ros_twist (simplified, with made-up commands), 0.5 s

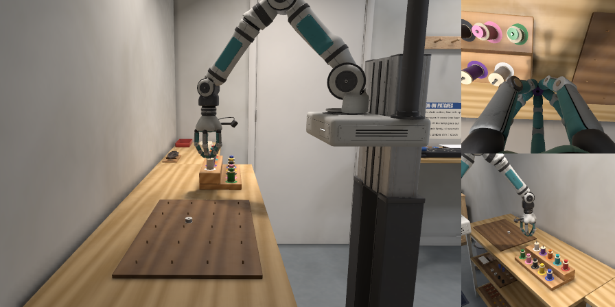R 526 -153 151, 0 1 -100, 78 63 0, 15, tips 0 -15 147, 14 -5 146, 9 12 148, -10 14 147, -16 -5 147. Base. Camera 455 1190 396, -1 -98 -18, -100 1 1

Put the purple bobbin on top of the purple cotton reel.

twist: {linear: {x: -0.003, y: -0.238, z: 0.036}, angular: {x: 0.00, y: 0.00, z: 0.00}}
gripper: {position: 0.000}
thumb: {thumb_x: 0.000, thumb_y: 0.000, thumb_z: 0.000}
index: {index_x: 0.000, index_y: 0.000, index_z: 0.000}
middle: {middle_x: 0.000, middle_y: 0.000, middle_z: 0.000}
ring: {ring_x: 0.000, ring_y: 0.000, ring_z: 0.000}
little: {little_x: 0.000, little_y: 0.000, little_z: 0.000}
cmd_vel: {linear: {x: 0.000, y: 0.000}, angular: {z: 0.000}}
